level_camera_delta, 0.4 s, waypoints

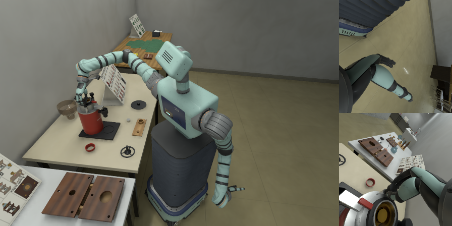R -475 636 882, 1 100 -3, -19 -3 -98, 19, tips 14 24 104, 17 56 105, 4 55 105. L 496 1051 600, 97 -7 23, 8 -82 -57, 81, tips 13 10 103, 18 -89 104, 3 -90 105. Base. Camera 1633, 3 62 79, 100 -5 0

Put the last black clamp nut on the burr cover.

R500500501501557497485t500516495i500489496m500494498 L500500500 B500500500
